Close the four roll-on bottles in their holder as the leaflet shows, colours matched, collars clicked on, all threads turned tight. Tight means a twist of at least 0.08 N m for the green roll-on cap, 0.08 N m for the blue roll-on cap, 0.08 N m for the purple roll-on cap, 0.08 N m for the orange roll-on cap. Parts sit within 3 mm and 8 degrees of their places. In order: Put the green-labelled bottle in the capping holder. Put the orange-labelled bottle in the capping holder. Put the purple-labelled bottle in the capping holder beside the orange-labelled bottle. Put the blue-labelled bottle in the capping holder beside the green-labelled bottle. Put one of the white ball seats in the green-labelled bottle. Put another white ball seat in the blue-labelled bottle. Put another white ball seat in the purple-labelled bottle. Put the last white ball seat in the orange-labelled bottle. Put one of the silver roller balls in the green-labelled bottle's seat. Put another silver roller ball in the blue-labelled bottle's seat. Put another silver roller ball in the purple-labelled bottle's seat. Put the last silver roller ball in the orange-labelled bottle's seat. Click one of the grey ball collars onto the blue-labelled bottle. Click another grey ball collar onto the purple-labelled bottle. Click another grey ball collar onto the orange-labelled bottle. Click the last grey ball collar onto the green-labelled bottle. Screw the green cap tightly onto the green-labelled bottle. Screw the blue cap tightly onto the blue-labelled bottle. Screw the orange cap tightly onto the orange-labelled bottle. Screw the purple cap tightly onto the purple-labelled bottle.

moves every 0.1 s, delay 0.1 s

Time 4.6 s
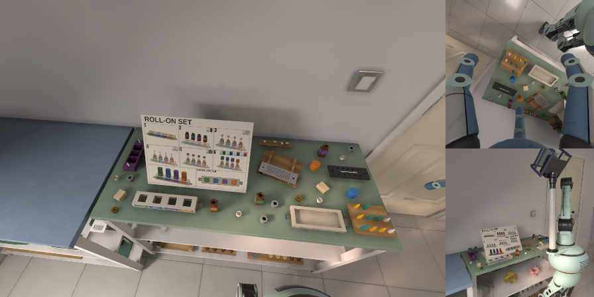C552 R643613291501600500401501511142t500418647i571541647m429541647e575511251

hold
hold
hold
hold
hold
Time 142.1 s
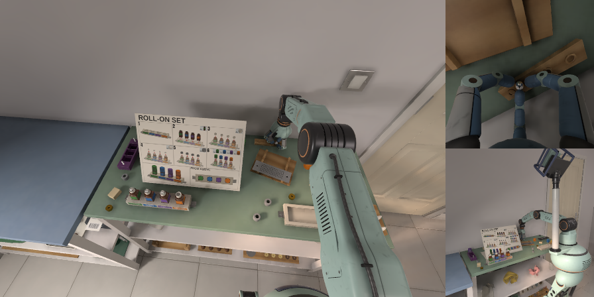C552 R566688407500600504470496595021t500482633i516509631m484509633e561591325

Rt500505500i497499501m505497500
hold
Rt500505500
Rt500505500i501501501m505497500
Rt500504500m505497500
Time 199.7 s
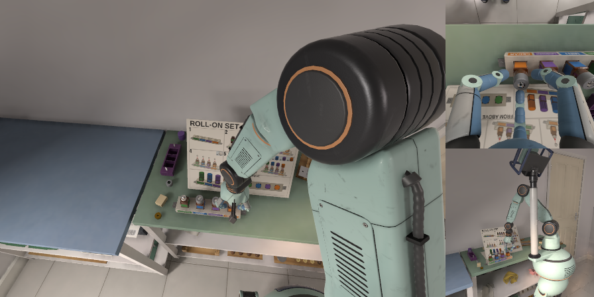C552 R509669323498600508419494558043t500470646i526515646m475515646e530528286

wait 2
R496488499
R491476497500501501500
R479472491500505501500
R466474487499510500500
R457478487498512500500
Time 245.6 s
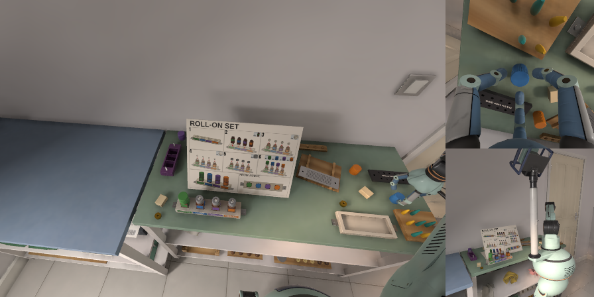C552 R677680335500600500402500518050t500467647i529517647m471516647e620568290

hold
hold
Rt500506500i495497500m505497500
hold
Rt500506500
Rt500506500i495497500m505497500
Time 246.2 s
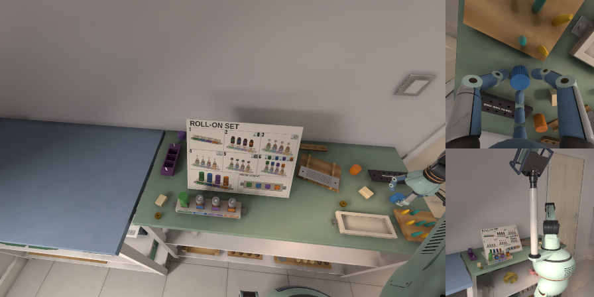C552 R677681335500600500402500518043t500471647i526515647m474515647e621569290

Rt500506500i495497500m505497500
Rt500506500i495497500m505497500
Rt500506500i495497500m505497500
Rt500503498i496498498m504498498
Rt500506497i492495496m508496496
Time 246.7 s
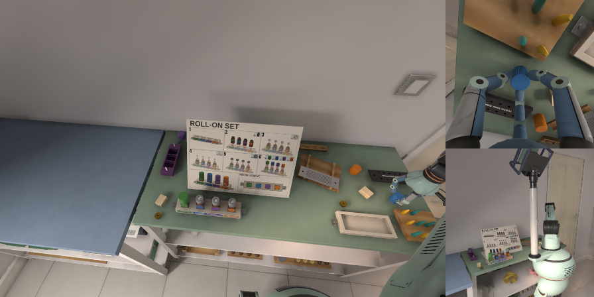C552 R677681335500600500402500518031t500478648i521512648m479512648e621569290

Rt500507496i490494495m509495495
R500499500
R500494500i491495496
R500487500
R500483500m508496497
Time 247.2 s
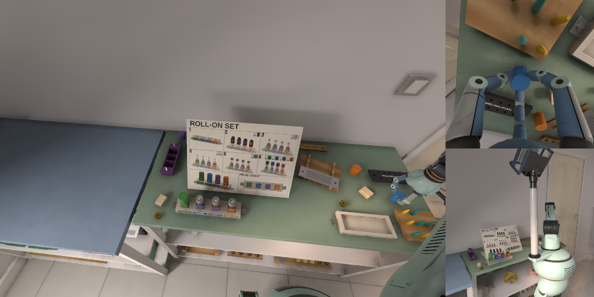C552 R677679335500600500402500518030t500478646i521512647m480511646e620569290

R500483499
R500490499
R500496500
hold
hold
R485498499500497500500
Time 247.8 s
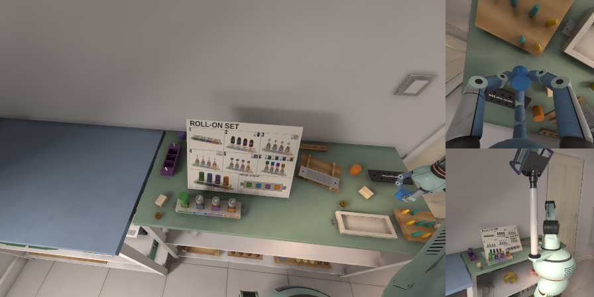C552 R677674335500600500402500518030t500478646i521512647m480512646e619564289

R469496499500493500500
R456493499500488500500
R450493498500485501500
R447492497500484501500
R447492497500483500500
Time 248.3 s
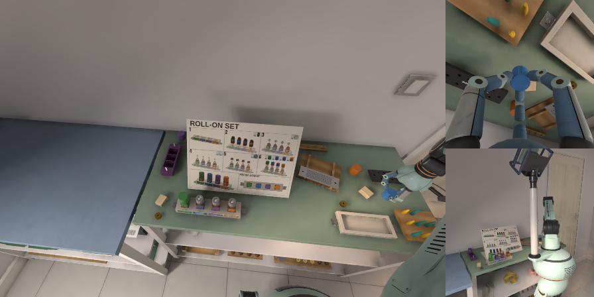C552 R662672334500600500400500505030t500478646i521512647m480512646e610552290

R448492498499483500500
R447492498499483501500
R448493498500483501500
R448493497500483501500
R448492497500484501500
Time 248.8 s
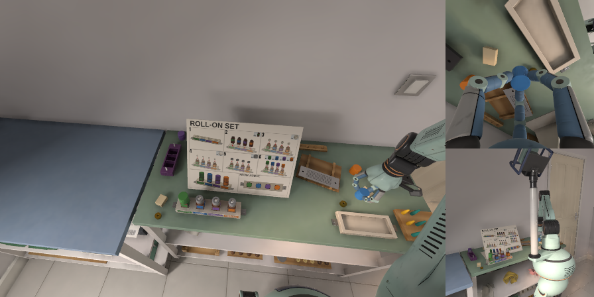C552 R630667333501600500405501469030t500478646i521512647m480512646e594538289

R448492498500484501500
R448492498499483501500
R448492498499483501500
R448493498500483501500
R448493497500484501500
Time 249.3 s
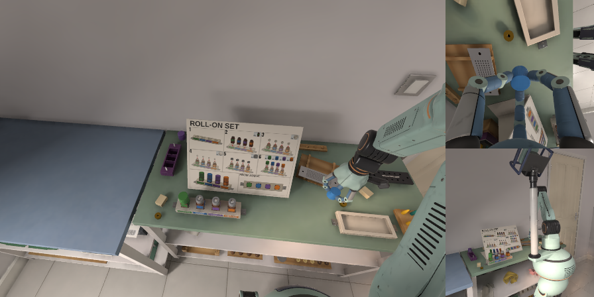C552 R600663331501600500420500441030t500478646i521512647m480512646e578528287

R448492498500484501500
R447492498500483501500
R447493498500483501500
R449493498500484501500
R449493498500483501500
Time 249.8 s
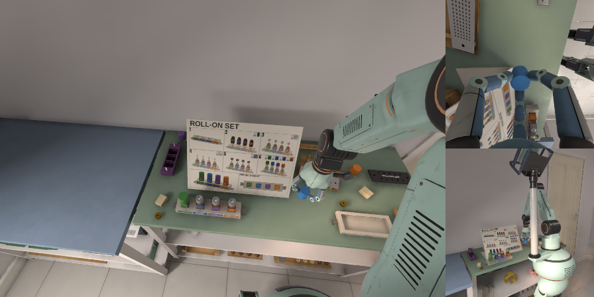C552 R571659330501600500443501418030t500478646i521512647m480512646e563523284

R448492498499483501500
R448492499499484501500
R447493499500484501500
R448493499500483501500
R447492499500483501500
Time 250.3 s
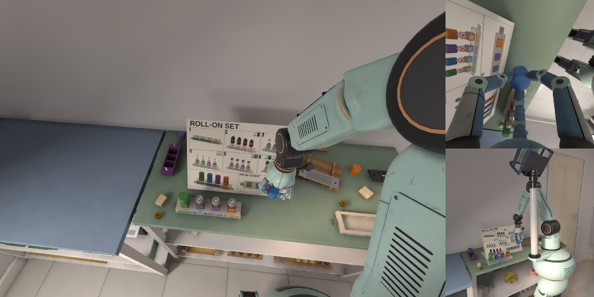C552 R542655328501600500471500404030t500478646i521512647m480512646e549520280

R447493499500484501500
R447493499500483501500
R447493499500483501500
R447492499500483501500
R447492499499483501500
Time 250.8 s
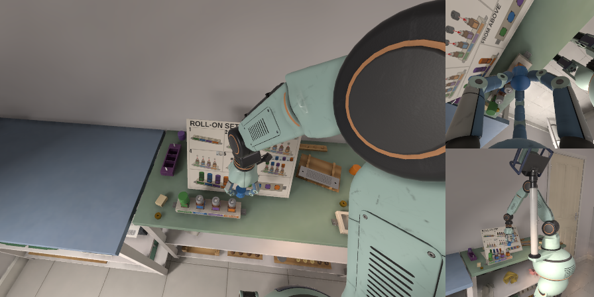C552 R513651327501600500503500400030t500478646i521512647m480512646e537520278

R447493499499483501500
R447496499500484501500
R452500499500485501500
R466508499500491501500
R480515500500497501500
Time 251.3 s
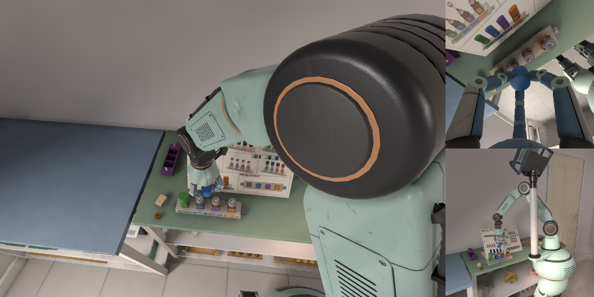C552 R484648326501600500534500406030t500478646i521512647m480512646e524524278

R492511500
hold
R501500500t500505498
hold
hold
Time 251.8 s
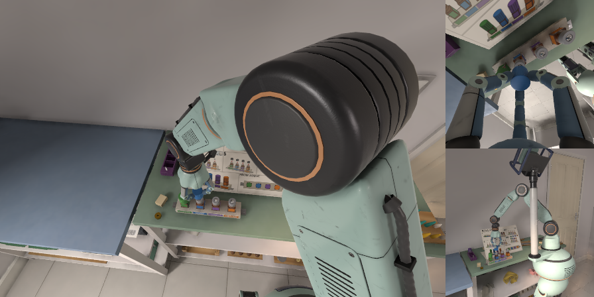C552 R478652326500600500537500407030t500478646i521512647m480512646e520528280

hold
R500505500499500500500
R500511501498500500500
R501513502498500501500
R501512501
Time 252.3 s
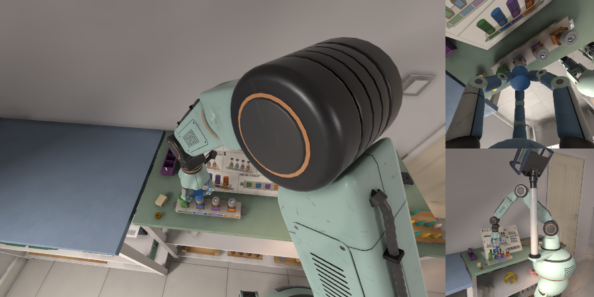C552 R479654326500600498537499407030t500478646i520512647m480511646e519529282

R501509500499500501500
R500508500
R500508501
R500509500
R500510500
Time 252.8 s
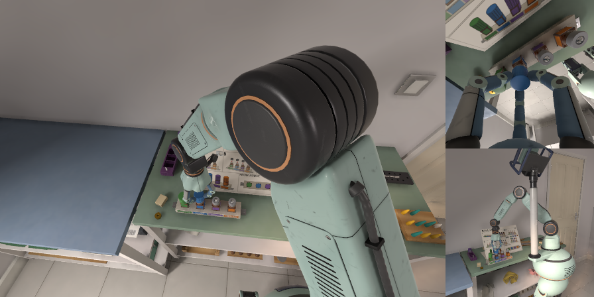C552 R479660326499600497537498407030t500478646i520512647m480511646e518532285

R500511500
R500509500
R500506500
R500503500
hold
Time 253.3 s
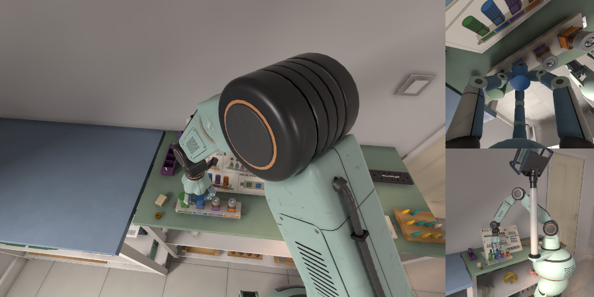C552 R479665326499600497537498407030t500478646i520512647m480511646e516535287

hold
hold
R500501499502523498500t500507498i489493495m510495496
R501501499503546497500t500512496i484490492m516492493
R501501499502554498500t500512495i483490491m517492492
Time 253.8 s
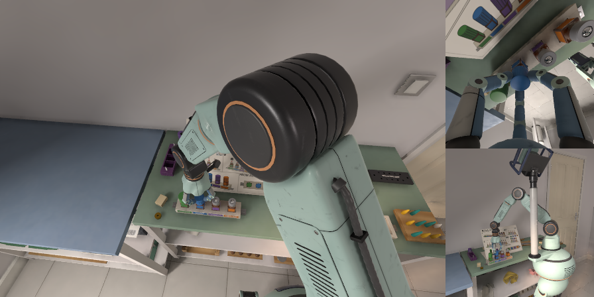C552 R479665326500600499514499401030t500478646i520511646m480512646e516535286

R501501499501555499500i482490491m516491492
R501500499500554499500i482491491
R500500499500553499500
R500501499501555500500
R500500499500554500500
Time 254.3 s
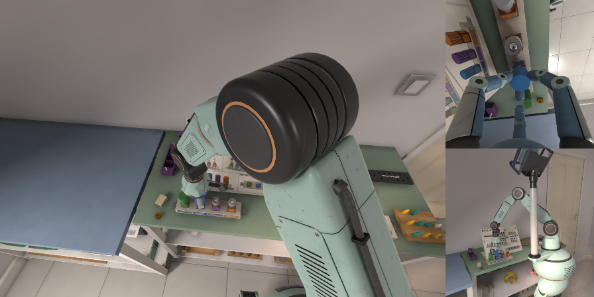C552 R479665326500600500429500430029t500479646i520511646m481511646e516534286

R500500499500553499500
R500501500500555499500
R499500499500555500500
R499500499500554500500
R499500499500554499500
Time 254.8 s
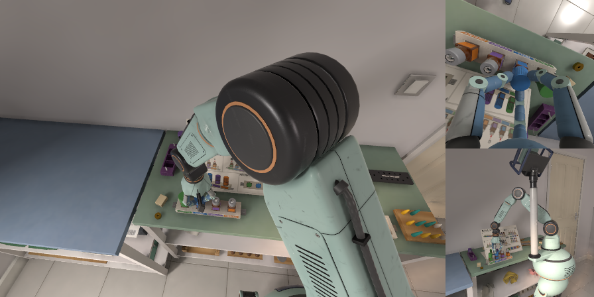C552 R479665325500600500407500536029t500479646i520511646m481511646e516534286

R499500500500553499500
R499501500500555500500
R499501500500554500500
R500500500500554500500
R499500500500554500500
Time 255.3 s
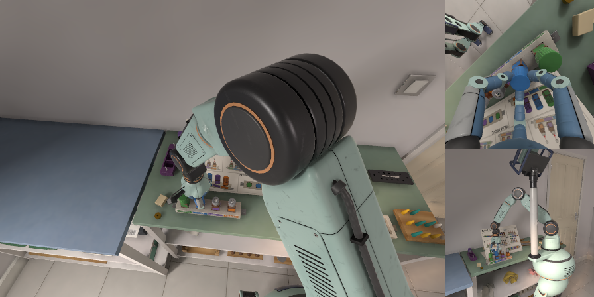C552 R478665325500600500483500598029t500479646i520511646m481511646e515534286

R499501500500554499500
R499501501500555499500
R499500501500554500500
R500500501500554500500
R500501501501554500500
